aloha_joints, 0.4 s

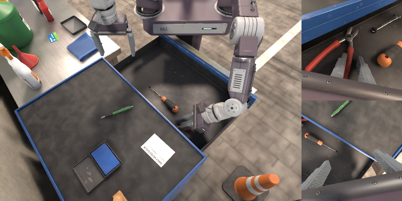R joints 18 11 109 0 60 -18, 370 -285 287, 0 0 -100, 0 -100 0, 110. L joints -5 85 50 57 58 52, 543 -37 19, -2 -71 -71, -100 6 -3, 26. Torso joints 757. Camera 889 -90 787, -52 -9 -85, -7 100 -6
[-0.079, 1.491, 0.879, 0.993, 1.007, 0.916, 0.24, 0.306, 0.197, 1.896, 0.001, 1.049, -0.306, 1.00, 0.757]

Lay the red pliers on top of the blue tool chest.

[-0.070, 1.472, 0.930, 1.001, 0.996, 0.883, 0.00, 0.305, 0.201, 1.891, 0.000, 1.050, -0.305, 1.00, 0.757]
